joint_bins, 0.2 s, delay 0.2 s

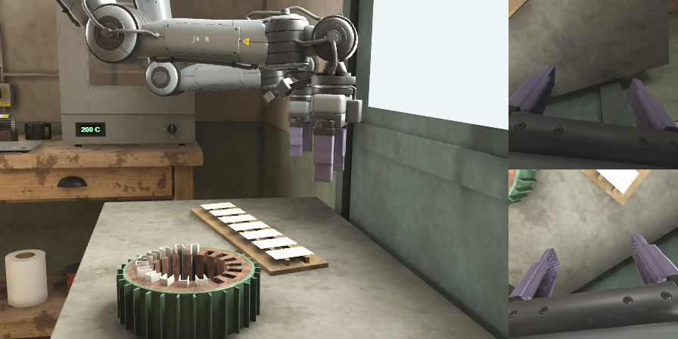R joints 34 -5 -7 59 1 -94 7, 615 -164 198, 0 0 -100, 0 100 0, 94. L joints 4 1 4 96 2 -100 -6, 454 281 163, 0 0 -100, 0 100 0, 94. Torso joints 652. Base. Camera 785 -1033 353, -32 93 -18, 94 33 1

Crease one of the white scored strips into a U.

125 129 126 131 124 129 124 146 126 126 128 129 125 132 124 146 128 128 128 128
